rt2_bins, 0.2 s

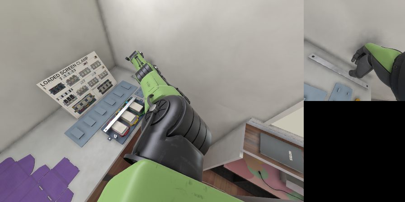R 411 -751 115, 0 0 -100, -20 -98 0, 29, tips 15 25 125, 24 69 125, 6 69 126, -10 40 66. Base. Head -68 53. Camera 78 -70 719, 23 -56 -79, -93 -37 0

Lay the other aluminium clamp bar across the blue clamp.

0 128 128 125 128 128 128 177 128 128 128 128 128 128 128 128 128 128 128 128 128 128 128 128 128
